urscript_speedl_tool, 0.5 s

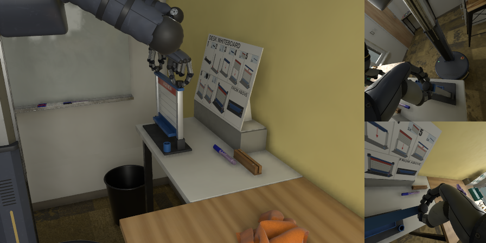R -9 304 1166, 0 100 0, 94 0 -33, 22, tips 15 27 124, 24 63 125, 6 63 126, -10 43 56, -22 42 51. L -102 304 1406, 0 100 0, 56 0 83, 22, tips 15 -28 124, 24 -65 125, 7 -65 125, -10 -43 56, -22 -42 51. Camera 571, 0 36 93, 100 0 0

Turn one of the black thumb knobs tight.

speedl(in_tool([-0.001, 0.000, 0.001, 0.00, 0.01, -1.88]), a=5) # right
rq_move(156) # right
set_thumb([0.001, -0.012, 0.000]) # right
set_index([0.000, 0.018, 0.000]) # right
set_middle([0.000, 0.019, 0.000]) # right
set_ring([0.000, -0.006, 0.008]) # right
set_little([-0.001, -0.001, 0.005]) # right
speedl(in_tool([0.002, 0.000, -0.001, -0.01, 0.00, -1.87]), a=5) # left
rq_move(160) # left
set_thumb([-0.001, 0.013, 0.000]) # left
set_index([0.000, -0.013, 0.000]) # left
set_middle([0.000, -0.013, 0.000]) # left
set_ring([0.000, 0.005, 0.012]) # left
set_little([-0.001, 0.002, 0.006]) # left
